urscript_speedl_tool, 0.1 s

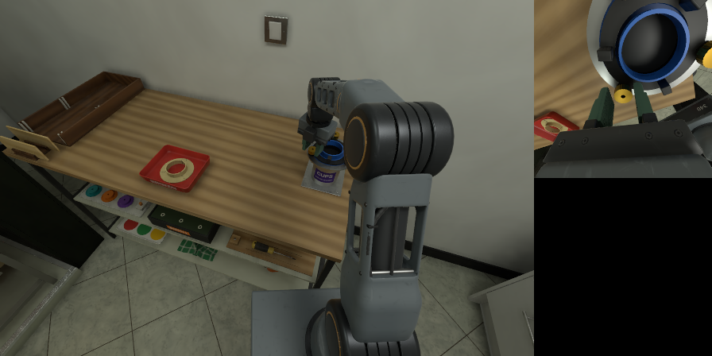R 143 502 546, 1 100 2, 78 1 -62, 33. Base. Head -2 50. Camera 661, 0 77 64, 100 0 0

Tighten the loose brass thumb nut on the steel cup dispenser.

speedl(in_tool([-0.003, -0.003, -0.008, 0.01, 0.02, -1.74]), a=5)
rq_move(208)
set_base([0.000, 0.000, 0.00])
set_head([0.00, 0.00])
